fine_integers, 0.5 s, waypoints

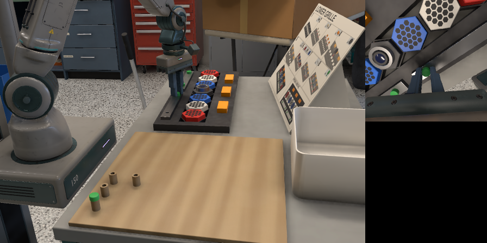R 349 308 873, 2 1 -100, -50 -86 -2, 16. Camera 625 -800 1276, -21 89 -41, 98 21 -5
34920,30782,87255,-30199,8180,-191,1565

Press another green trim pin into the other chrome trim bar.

34919,30802,87440,-30197,8173,-186,2665
